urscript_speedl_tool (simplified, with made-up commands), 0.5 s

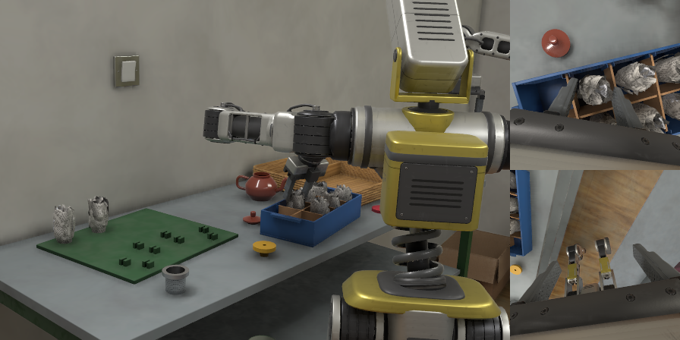R 507 281 1626, 0 100 0, 100 0 -8, 110. L 134 523 1756, -22 91 36, 85 0 53, 53. Base. Camera 619, 1 25 97, 100 -4 0

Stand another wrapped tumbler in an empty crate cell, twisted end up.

right: speedl(in_tool([0.000, 0.000, 0.000, 0.00, 0.00, 0.00]), a=5)
right: rq_move(0)
left: speedl(in_tool([-0.008, 0.001, 0.015, 0.01, 0.00, 0.00]), a=5)
left: rq_move(147)
set_base([0.000, 0.000, 0.000])
